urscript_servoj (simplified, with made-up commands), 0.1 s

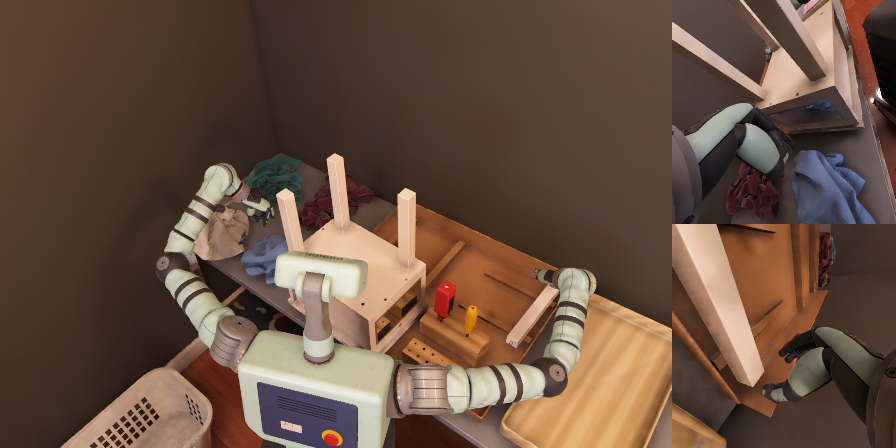R joints 45 69 -11 64 112 -68 -73, 647 -523 94, 53 -31 -79, 43 90 -7, 45, tips 13 10 104, 18 68 105, 3 68 105. L joints 76 81 -30 82 157 -115 -10, 533 334 281, 0 0 -100, -24 97 1, 0, tips 18 -37 67, 15 -39 104, 5 -37 62. Torso joints 150. Base. Camera -488 -314 1373, 67 27 -69, 29 -95 -9
right: servoj([0.7856, 1.2074, -0.1911, 1.1185, 1.9497, -1.1870, -1.2822])
right: rq_move(112)
right: set_thumb([0.013, 0.010, 0.104])
right: set_index([0.018, 0.068, 0.105])
right: set_middle([0.003, 0.068, 0.105])
left: servoj([1.3339, 1.4094, -0.5293, 1.4316, 2.7418, -2.0058, -0.1660])
left: rq_move(255)
left: set_thumb([0.018, -0.037, 0.067])
left: set_index([0.015, -0.039, 0.104])
left: set_middle([0.005, -0.037, 0.062])
set_torso([0.150])
set_base([0.000, 0.000, 0.0000])

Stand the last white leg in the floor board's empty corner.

right: servoj([0.7972, 1.1777, -0.1960, 1.0777, 1.9320, -1.1734, -1.3198])
right: rq_move(111)
left: servoj([1.3327, 1.4094, -0.5292, 1.4318, 2.7419, -2.0052, -0.1666])
left: set_index([0.014, -0.040, 0.104])
left: set_middle([0.004, -0.036, 0.062])
set_base([0.000, 0.000, 0.0002])
